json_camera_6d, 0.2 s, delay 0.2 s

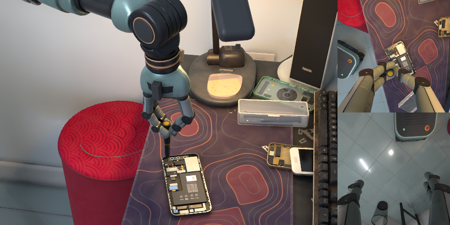R -686 360 769, 1 76 65, 81 -38 44, 126, tips 0 -75 146, 12 74 147, -12 74 147. L 2 29 1053, 8 75 66, 92 19 -33, 0, tips 0 6 145, 12 -5 146, -12 -4 146. Camera 826, -1 -76 -65
{"right": {"position": [-0.686, 0.360, 0.769], "rotation": [-0.582, -0.520, 0.625, 0.813, -0.383, 0.438], "gripper": 0.126, "thumb": [0.000, -0.075, 0.146], "index": [0.012, 0.074, 0.147], "middle": [-0.012, 0.074, 0.147]}, "left": {"position": [0.002, 0.029, 1.053], "rotation": [0.377, -0.631, 0.678, 0.923, 0.194, -0.333], "gripper": 0.000, "thumb": [0.000, 0.006, 0.145], "index": [0.012, -0.005, 0.146], "middle": [-0.012, -0.004, 0.146]}}

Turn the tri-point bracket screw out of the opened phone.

{"right": {"position": [-0.686, 0.360, 0.769], "rotation": [-0.582, -0.520, 0.626, 0.813, -0.384, 0.437], "gripper": 0.126, "thumb": [0.000, -0.075, 0.146], "index": [0.012, 0.074, 0.147], "middle": [-0.012, 0.074, 0.147]}, "left": {"position": [0.003, 0.032, 1.056], "rotation": [0.378, -0.631, 0.678, 0.923, 0.194, -0.333], "gripper": 0.000, "thumb": [0.000, 0.001, 0.143], "index": [0.012, -0.002, 0.145], "middle": [-0.012, -0.002, 0.145]}}
